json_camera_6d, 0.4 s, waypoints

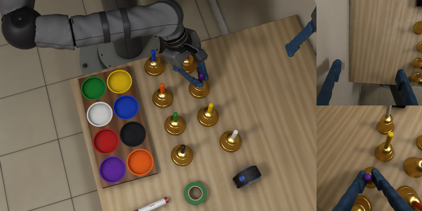R 120 -75 1212, 42 56 71, -61 76 -24, 11. L 395 -152 1050, 3 32 95, -98 19 -3, 124. Camera 1199, -3 -32 -95
{"right": {"position": [0.120, -0.075, 1.212], "rotation": [0.673, 0.333, -0.660, -0.610, 0.755, -0.241], "gripper": 0.011}, "left": {"position": [0.395, -0.152, 1.050], "rotation": [0.193, 0.926, -0.324, -0.981, 0.194, -0.031], "gripper": 0.124}}

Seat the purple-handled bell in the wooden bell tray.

{"right": {"position": [0.095, -0.084, 1.121], "rotation": [0.636, 0.375, -0.674, -0.660, 0.717, -0.223], "gripper": 0.000}, "left": {"position": [0.395, -0.152, 1.050], "rotation": [0.193, 0.926, -0.324, -0.981, 0.194, -0.031], "gripper": 0.124}}
